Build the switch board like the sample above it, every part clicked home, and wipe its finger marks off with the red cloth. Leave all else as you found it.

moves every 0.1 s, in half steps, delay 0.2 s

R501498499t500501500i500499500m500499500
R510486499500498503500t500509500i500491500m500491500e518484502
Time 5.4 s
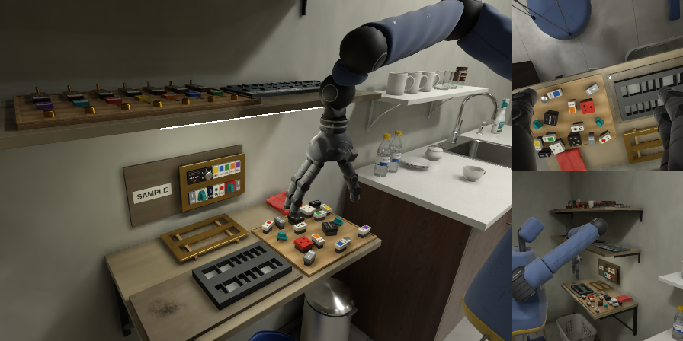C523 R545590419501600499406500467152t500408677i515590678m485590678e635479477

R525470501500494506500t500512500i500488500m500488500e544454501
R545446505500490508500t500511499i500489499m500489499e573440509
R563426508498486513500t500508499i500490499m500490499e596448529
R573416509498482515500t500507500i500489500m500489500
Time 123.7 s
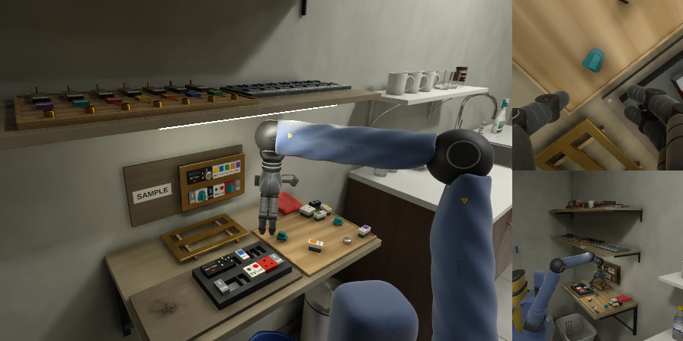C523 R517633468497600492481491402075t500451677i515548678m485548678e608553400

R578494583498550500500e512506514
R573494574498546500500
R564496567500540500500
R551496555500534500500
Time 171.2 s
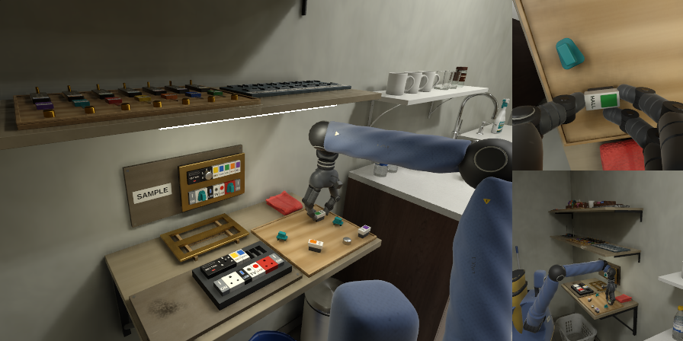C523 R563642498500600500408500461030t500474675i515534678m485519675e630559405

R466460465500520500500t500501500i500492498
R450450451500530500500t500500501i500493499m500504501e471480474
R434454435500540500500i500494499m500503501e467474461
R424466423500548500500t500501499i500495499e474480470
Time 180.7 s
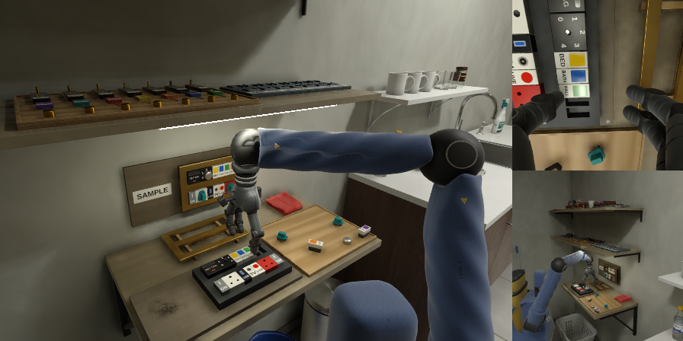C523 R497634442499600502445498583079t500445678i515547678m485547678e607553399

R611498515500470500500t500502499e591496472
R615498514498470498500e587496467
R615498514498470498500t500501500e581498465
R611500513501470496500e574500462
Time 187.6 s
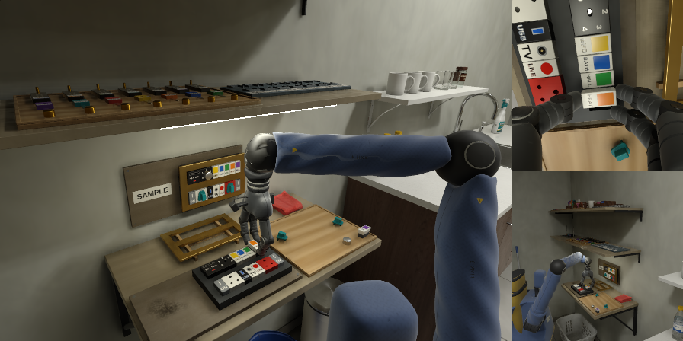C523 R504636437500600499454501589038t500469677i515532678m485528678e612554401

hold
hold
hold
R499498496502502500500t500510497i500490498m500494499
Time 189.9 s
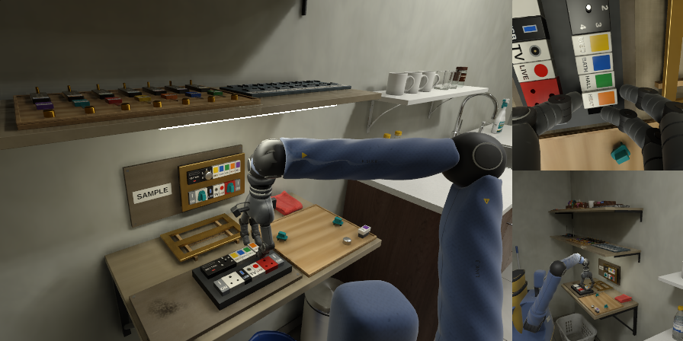C523 R504637437497600506455493589045t500465675i515539678m485526675e616555402

R491464507504498501500t500501501m500504502
R481480520504494501500m500503501e482492487
R473492533502490500500i500499500e474498500
R473502533502492500500e475502509
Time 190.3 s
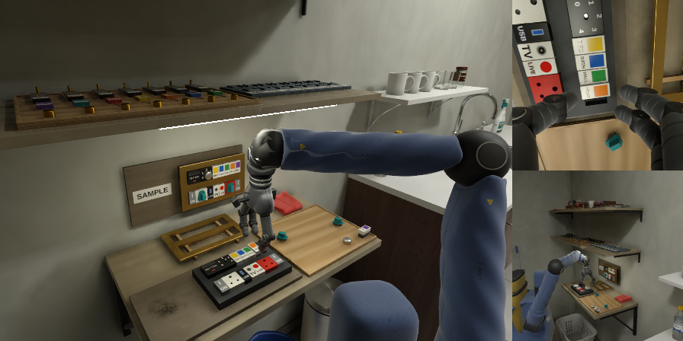C523 R502631439496600507453492588051t500462677i515537678m485535678e614552398

R481506524502494500500e484506512
R490506511e494506511
R496506501e503504510
R498508498e505504511
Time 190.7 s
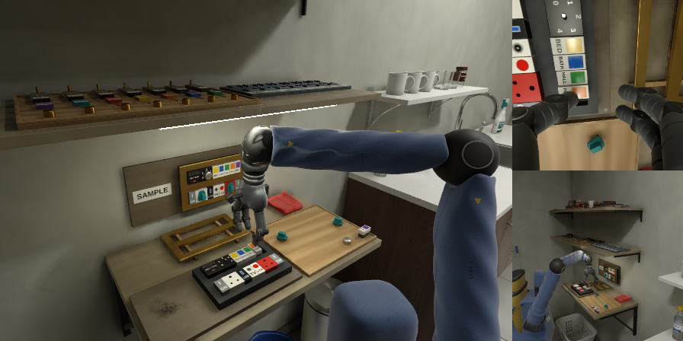C523 R498632445496600508449491585051t500463677i515536678m485536678e609553399

R498510498e505506511
R496512499e504508513
R496518501e506510517
R496524501e507512519
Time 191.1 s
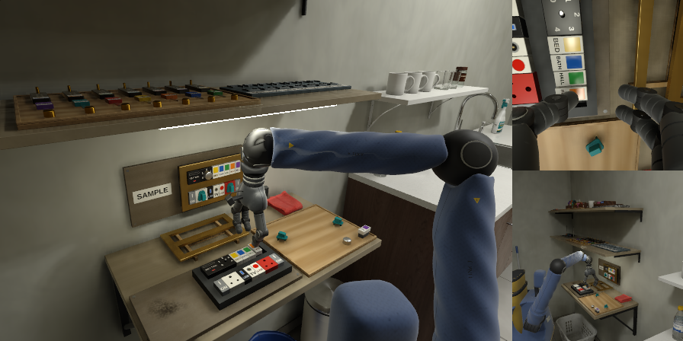C523 R498633445496600508449491585051t500462677i515536678m485536678e610553400

R494528503t500501500e509512521
R494530503e513514524
R494534503504500503500e515516526
R494534503t500499502
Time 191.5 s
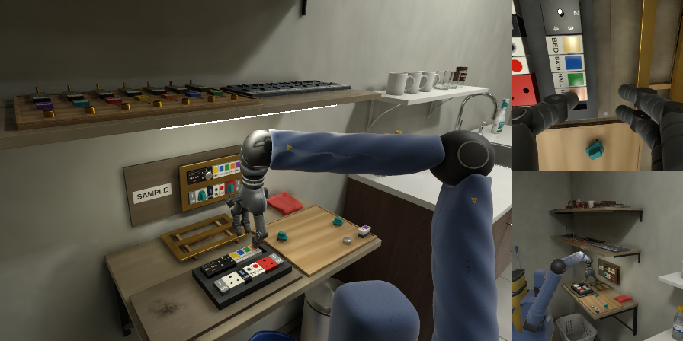C523 R498635445496600506449493585050t500463675i515536678m485536678e609554402

hold
Rt500498504
hold
R496528503t500492504i500505500m500505500
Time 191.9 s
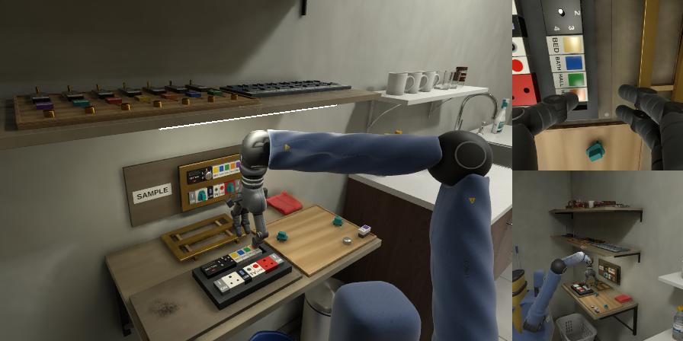C523 R498635445497600504448495585050t500463675i515536678m485536678e607554402

R498514500506502503500t500485503i500511500m500511500
R501496496502502500500t500482503
R501490494500500500500t500481502
R505486495500498500500t500485501
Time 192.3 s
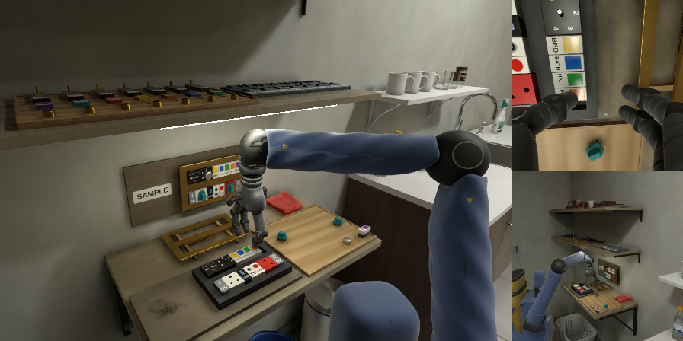C523 R498635445498600503448497585065t500456677i515544678m485544678e605554401

R520488503502490500500t500500499
R535494507502482500500t500506499
R559498514500470500500t500507499e554494487
R578498519500458500500e566492477
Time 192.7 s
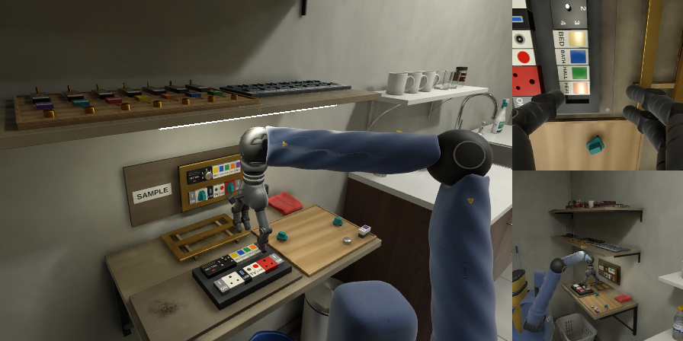C523 R502633446499600502442497581077t500447678i515547678m485547678e609553399

R594498523500450500500t500502499e572494471
R604500524500444498500e573496466
R607500527500442498500e568494461
R605498526500442498500e566502473
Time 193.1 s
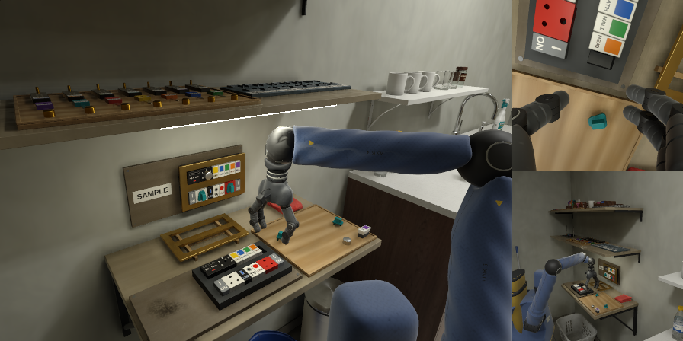C523 R522633451498600501417497556073t500451677i515547678m485547678e624552393

R607498527501442496500e565508483
R607500529503442496500e556504475
R607500527503442496500
R608498525501442496500e550508476
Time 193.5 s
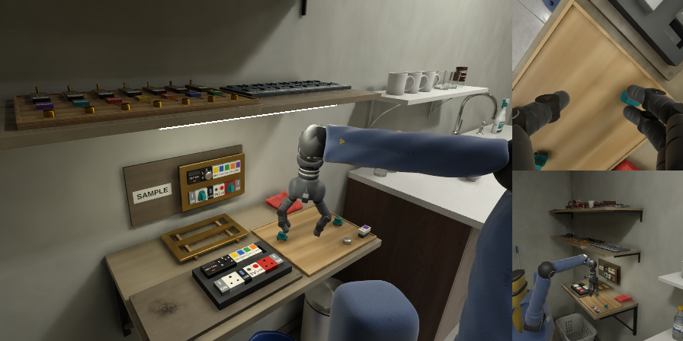C523 R545634458497600500401497516073t500451676i515547678m485547678e639553387

R607498527501442496500
R607500531501442496500
R605498526503442496500
R601498526503446496500e530504476
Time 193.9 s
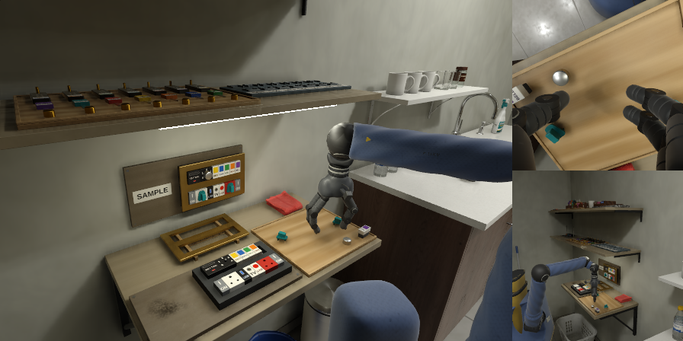C523 R568634464498600499404498472073t500451676i515547678m485547678e650554381

R590498522503452496500e531510492
R578498521503458496500e530514504
R563498515501466496500e523512507
R547496510501474496500e517510506
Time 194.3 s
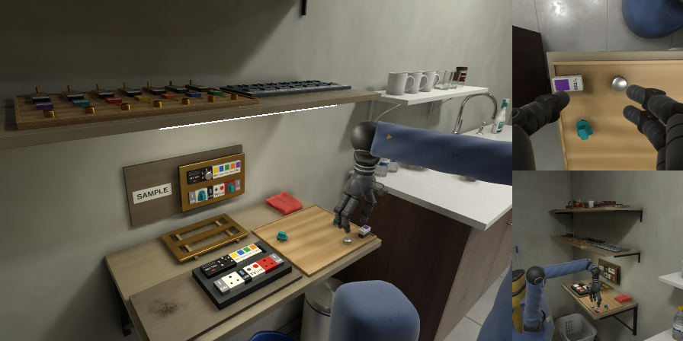C523 R588634469498600500420498439073t500451676i515547678m485547678e658556378

R529498508501482496500e511506506
R518500504501490496500e505504505
R508498501500494498500
hold
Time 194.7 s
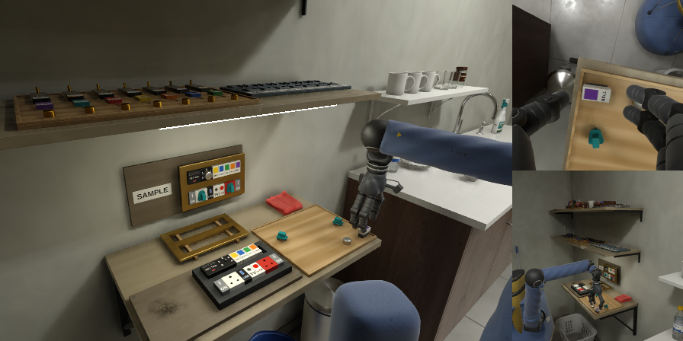C523 R596634471499600500430499428073t500451676i515547678m485547678e661558379

hold
R498498498
R498500498t500504500i500496500m500496500
R496512497t500512500i500488500m500488500
R496524499500500498500t500512500i500488500m500488500
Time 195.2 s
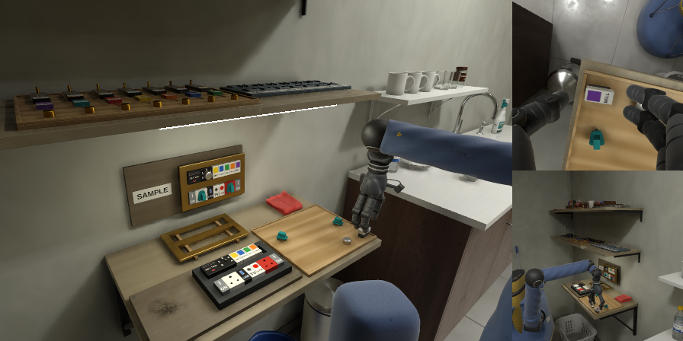C523 R597634471499600500431500428073t500451676i515547678m485547678e661558379

R496530499t500512500i500488500m500488500
R496528497t500503500i500497500m500497500
R498520498t500515496i500489497m500489497
R498510498t500505500i500495500m500496500
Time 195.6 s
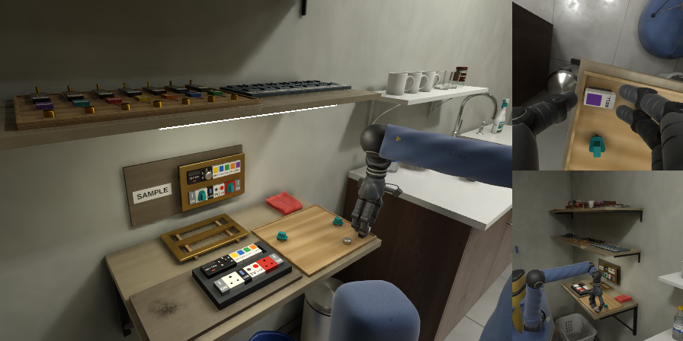C523 R596640472500600500431500428047t500465676i515534678m485534678e664560382

R496504497t500512497i500490498m500490498
Rt500521493i500485496m500481495
Rt500525490i500483494m500478493
Rt500518493i500491497m500481494
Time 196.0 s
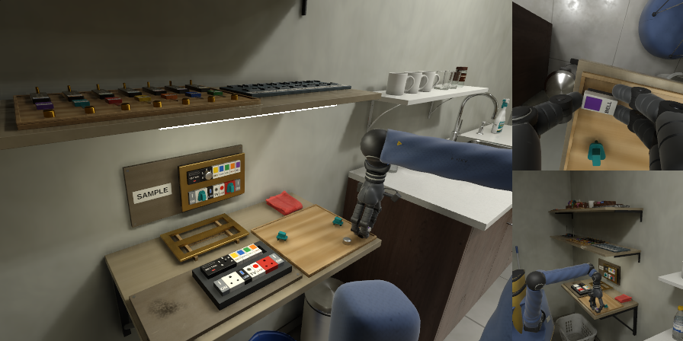C523 R596642472500600500431500428035t500471675i515526677m485531678e665561382

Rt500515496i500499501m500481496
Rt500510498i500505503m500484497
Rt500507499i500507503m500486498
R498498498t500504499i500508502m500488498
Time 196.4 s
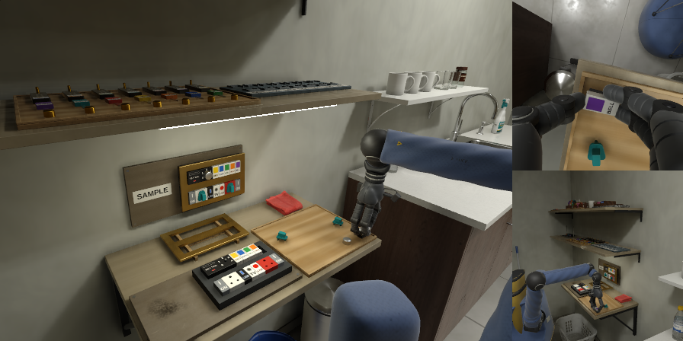C523 R596642472500600500431500428028t500474675i515517674m485533678e665561382

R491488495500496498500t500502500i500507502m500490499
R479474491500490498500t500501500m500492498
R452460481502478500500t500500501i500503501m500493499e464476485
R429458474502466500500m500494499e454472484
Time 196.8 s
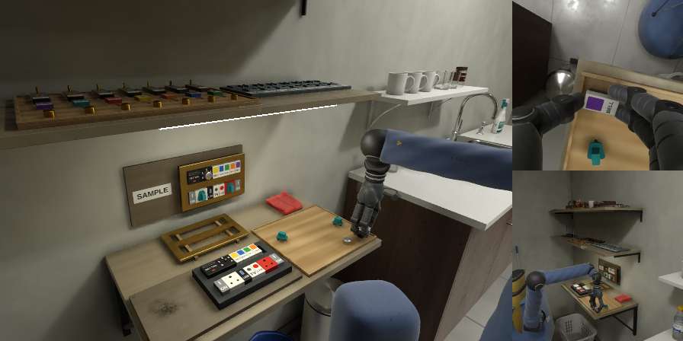C523 R595641471501600500433500426034t500471676i515524677m485532679e662560382

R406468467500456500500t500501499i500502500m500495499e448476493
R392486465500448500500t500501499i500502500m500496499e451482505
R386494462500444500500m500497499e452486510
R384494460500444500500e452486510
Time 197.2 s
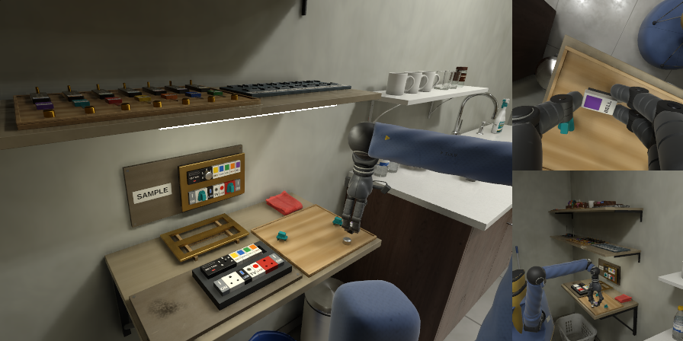C523 R579634466501600500455501411037t500469677i515527678m485531678e651554379

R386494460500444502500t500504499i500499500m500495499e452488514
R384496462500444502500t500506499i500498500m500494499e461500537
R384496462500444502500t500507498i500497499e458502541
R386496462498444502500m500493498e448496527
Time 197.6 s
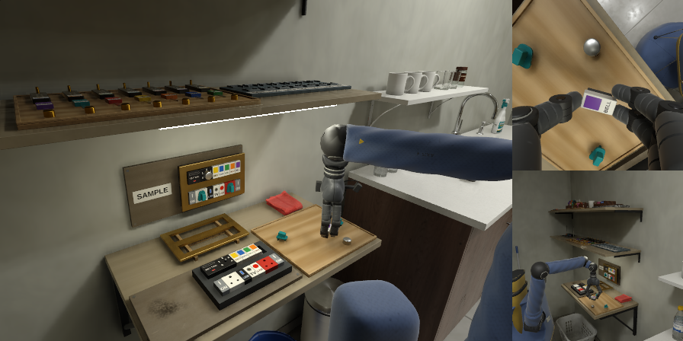C523 R555634458502600501495501400037t500469677i515527678m485530678e639551382

R384494460498444502500t500504499i500499500m500494499e439492516
R388494461500446502500t500502500i500501501e443502533
R398494466500450502500t500501500m500495499e449506535
R411496472500456502500i500502501e449502521
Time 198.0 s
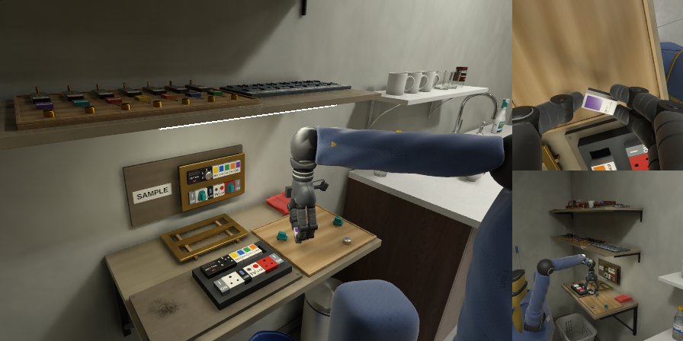C523 R530633450502600500536500407035t500470676i515525677m485531679e625549387

R425496474500464502500m500496499e455498506
R442498480500472502500t500501500e467498504
R459498486500482502500
R475500491500488502500i500501500m500497499
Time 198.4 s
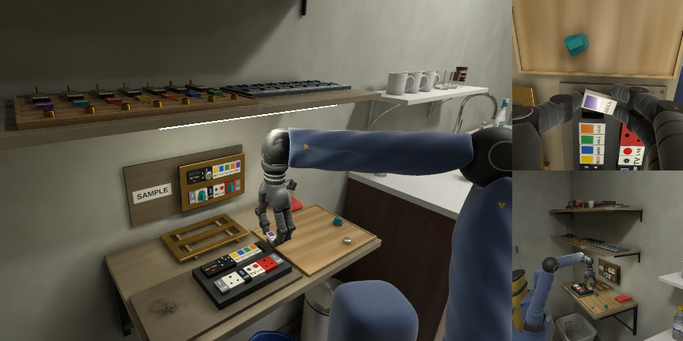C523 R512633444501600501562500422037t500469677i515527678m485531679e613549388

hold
R496498497
hold
hold
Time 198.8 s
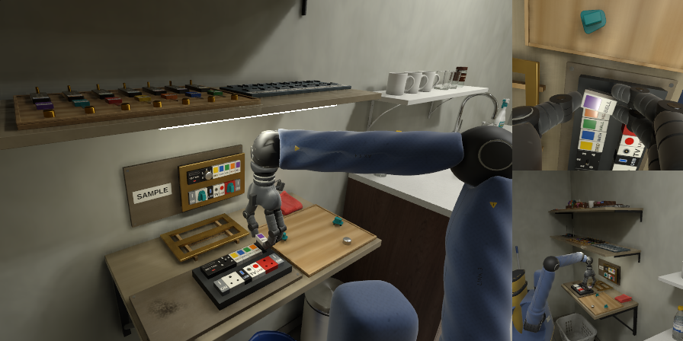C523 R508633443501600501568500427038t500468677i515528678m485531678e612549388

R495500493500488498500e497504510
R493502489500476498500e494506515
R493502491500482498500e496506514
R497502495e499502510
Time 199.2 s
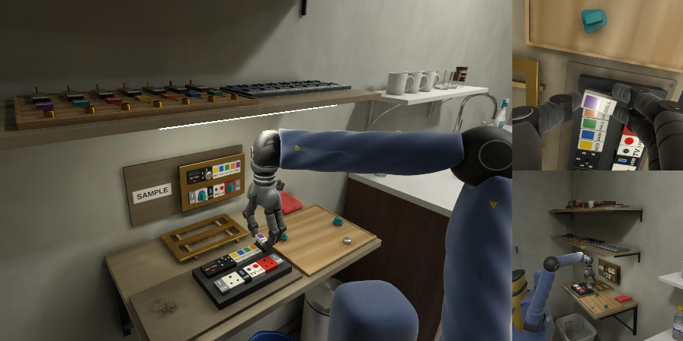C523 R507634442501600500573500431038t500468677i515528678m485531678e611549390

R498502498e501502506
Re501502504
hold
hold
